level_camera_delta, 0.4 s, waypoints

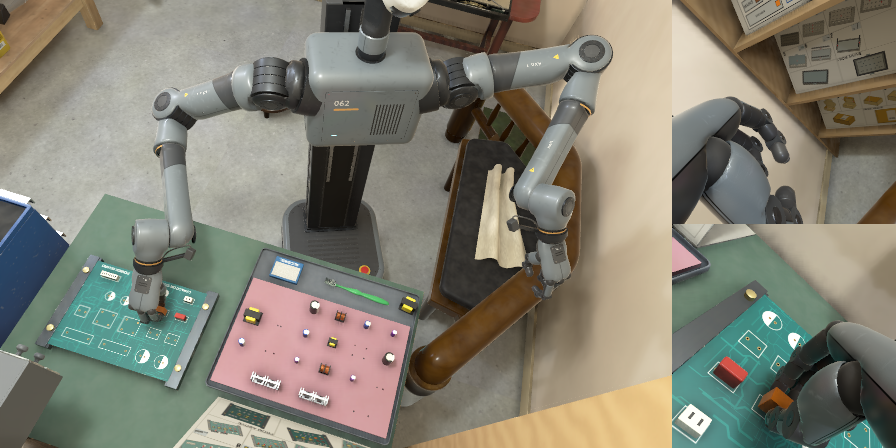R -349 1119 367, -2 100 -1, -20 -1 -98, 9, tips 17 34 123, 25 60 124, 6 59 125, -14 42 57. L 562 981 415, 0 100 -1, -36 1 93, 11, tips 17 -28 107, 26 -65 109, 6 -44 75, -13 -40 66. Base. Camera 1164, 7 87 49, 100 -8 0

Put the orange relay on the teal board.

R501502501500500500491t501511496i500495498m500493497r500499500 L500500500500500500501t500500500i500500500m500500500r500500500 B500500500
